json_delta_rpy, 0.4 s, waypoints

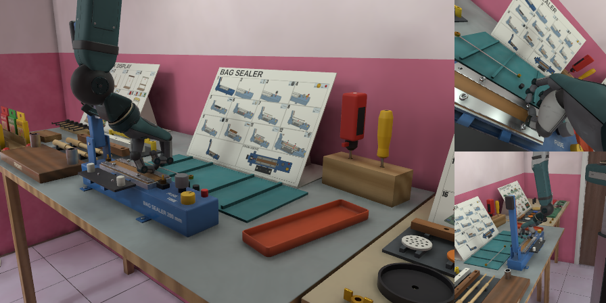R 325 -346 868, 6 -1 -100, 52 -85 4, 0, tips 10 37 106, 26 55 108, 6 44 70. Base. Camera -499 -459 1138, 96 -5 -26, -6 -100 -1

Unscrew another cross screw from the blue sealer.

{"arm": {"position": {"x": -0.2, "y": 0.2, "z": -0.3}, "grip": 0.03, "thumb": {"thumb_x": 8.3, "thumb_y": -3.3, "thumb_z": -0.2}, "index": {"index_x": -7.4, "index_y": 4.7, "index_z": 0.1}, "middle": {"middle_x": -0.1, "middle_y": 0.1, "middle_z": -0.4}}}
